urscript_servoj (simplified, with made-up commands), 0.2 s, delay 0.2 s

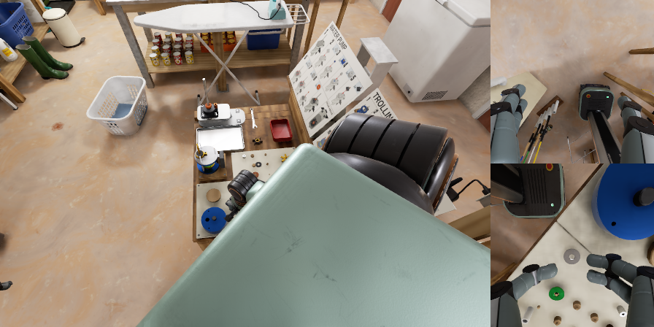R joints -20 9 102 9 -81 0, 296 -282 857, 0 0 -100, 100 4 0, 37, tips 0 -28 130, 12 26 131, -12 26 131. L joints 30 15 84 14 -114 88, 551 337 1086, 0 0 -100, 0 -100 0, 126, tips 0 75 145, 12 -74 147, -12 -74 147. Torso joints 926. Base. Head -50 57. Camera 97 -53 1675, 35 -42 -84, -76 -64 0
right: servoj([-0.3551, 0.1606, 1.7767, 0.1561, -1.4205, -0.0058])
right: rq_move(181)
right: set_thumb([0.000, -0.028, 0.130])
right: set_index([0.012, 0.026, 0.131])
right: set_middle([-0.012, 0.026, 0.131])
left: servoj([0.5193, 0.2606, 1.4595, 0.2478, -1.9832, 1.5409])
left: rq_move(0)
left: set_thumb([0.000, 0.075, 0.145])
left: set_index([0.012, -0.074, 0.147])
left: set_middle([-0.012, -0.074, 0.147])
set_torso([0.926])
set_base([0.000, 0.000, 0.0000])
set_head([-0.8708, 0.9928])

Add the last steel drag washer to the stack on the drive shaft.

right: servoj([-0.3524, 0.1548, 1.7489, 0.1519, -1.3948, -0.0110])
left: servoj([0.5186, 0.2609, 1.4614, 0.2483, -1.9837, 1.5414])
set_base([0.000, 0.000, 0.0003])
